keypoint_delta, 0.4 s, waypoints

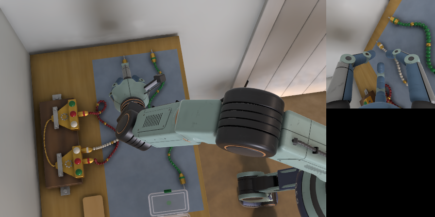R -87 1248 474, -14 64 75, 11 76 -63, 26, tips 0 -21 146, 19 10 146, -18 11 146. Base. Camera 1299, 1 96 30, 100 -1 0

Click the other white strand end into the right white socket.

R492531548499498502500504497i500500500m500500500 B500500500
